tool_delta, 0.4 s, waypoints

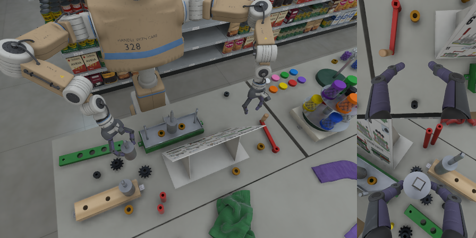R -192 752 334, 40 87 -30, -59 -1 -81, 48, tips 0 -32 145, 0 33 146. L 413 797 579, 10 97 -24, -92 0 -39, 51, tips 0 34 146, 0 -34 147. Base. Camera 944, 3 84 54, 100 -3 0

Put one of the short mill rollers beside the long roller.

R538342493512501480485t500534486i500451476 L500499500i500499500
